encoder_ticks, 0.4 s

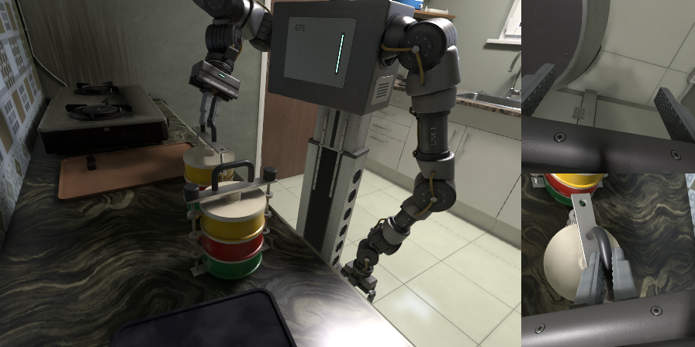R joints 117 14 -112 132 -57 -26 -58, 481 -38 1092, 50 32 -80, 86 -21 46, 11. L joints -9 23 -73 51 8 -25 59, 72 275 423, 9 0 -100, 21 98 2, 110. Torso joints 794. Base. Camera 844 479 1287, -65 -60 -47, -70 71 6
3380,2205,774,3546,1402,1749,1390,11,1948,2309,1213,2625,2139,1769,2718,110,794,0,0,2048

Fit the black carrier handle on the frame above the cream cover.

3365,2202,767,3544,1403,1732,1385,0,1948,2309,1214,2625,2138,1769,2718,110,794,0,0,2048
